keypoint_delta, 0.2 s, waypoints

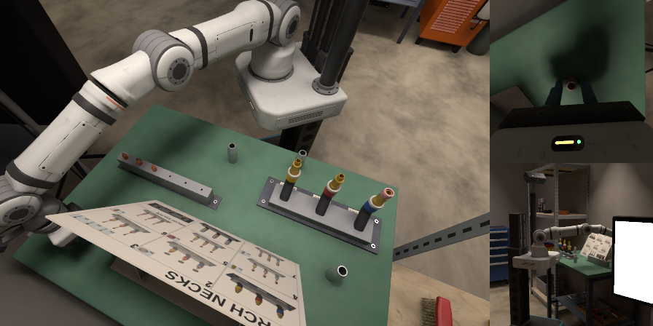R -402 595 157, 0 100 1, -75 0 66, 35. Base. Camera 609, 1 84 54, 100 -1 0

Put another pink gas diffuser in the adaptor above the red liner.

R500501501474499522525500476 B500500500
